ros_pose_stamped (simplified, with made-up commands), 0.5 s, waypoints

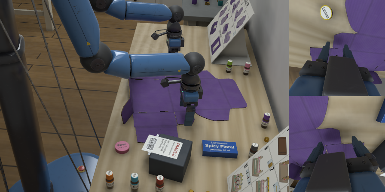R 492 -188 49, 1 9 -100, -13 -99 -9, 94. L 540 180 49, -1 -9 -100, -12 -99 9, 45. Base. Camera 123 -1149 851, 17 79 -58, 98 -20 2
right_pose: {position: {x: 0.4924, y: -0.1876, z: 0.0488}, orientation: {x: -0.997, y: 0.064, z: -0.001, w: 0.044}}
right_gripper: {position: 0.0940}
left_pose: {position: {x: 0.5397, y: 0.1801, z: 0.0491}, orientation: {x: 0.997, y: -0.061, z: -0.003, w: 0.044}}
left_gripper: {position: 0.0450}
base: {forward: 0.0000, left: 0.0000, turn_left: 0.000}

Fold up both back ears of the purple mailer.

right_pose: {position: {x: 0.4930, y: -0.1845, z: 0.0225}, orientation: {x: -0.997, y: 0.059, z: 0.000, w: 0.044}}
right_gripper: {position: 0.0540}
left_pose: {position: {x: 0.5364, y: 0.1757, z: 0.0233}, orientation: {x: 0.997, y: -0.061, z: -0.003, w: 0.044}}
base: {forward: 0.0001, left: -0.0001, turn_left: 0.000}
